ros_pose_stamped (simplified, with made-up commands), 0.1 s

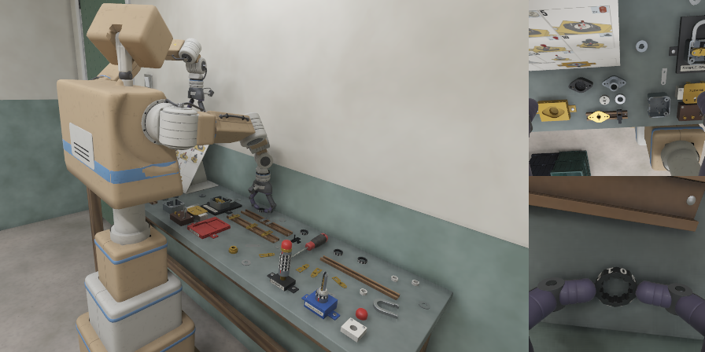R 504 -132 -2, 7 1 -100, -13 99 0, 29, tips 0 -24 129, 0 22 130. L 400 206 326, 0 0 -100, 0 -100 0, 126, tips 0 75 146, 0 -74 147. Base. Camera -393 -977 569, 69 65 -32, 70 -71 7
right_pose: {position: {x: 0.5035, y: -0.1319, z: -0.0020}, orientation: {x: -0.067, y: 0.997, z: 0.004, w: 0.036}}
right_gripper: {position: 0.0286}
right_thumb: {thumb_x: 0.0000, thumb_y: -0.0236, thumb_z: 0.1294}
right_index: {index_x: 0.0000, index_y: 0.0216, index_z: 0.1299}
left_pose: {position: {x: 0.4001, y: 0.2064, z: 0.3263}, orientation: {x: 1.000, y: 0.000, z: -0.001, w: 0.000}}
left_gripper: {position: 0.1261}
left_thumb: {thumb_x: 0.0000, thumb_y: 0.0746, thumb_z: 0.1460}
left_index: {index_x: 0.0000, index_y: -0.0740, index_z: 0.1466}
base: {forward: 0.0000, left: 0.0000, turn_left: 0.000}

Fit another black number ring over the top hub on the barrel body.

right_pose: {position: {x: 0.5031, y: -0.1320, z: -0.0025}, orientation: {x: -0.066, y: 0.997, z: 0.004, w: 0.036}}
right_gripper: {position: 0.0116}
right_thumb: {thumb_x: 0.0000, thumb_y: -0.0203, thumb_z: 0.1292}
right_index: {index_x: 0.0000, index_y: 0.0163, index_z: 0.1287}
left_pose: {position: {x: 0.4000, y: 0.2064, z: 0.3263}, orientation: {x: 1.000, y: 0.000, z: -0.001, w: 0.000}}
base: {forward: 0.0002, left: 0.0001, turn_left: 0.000}
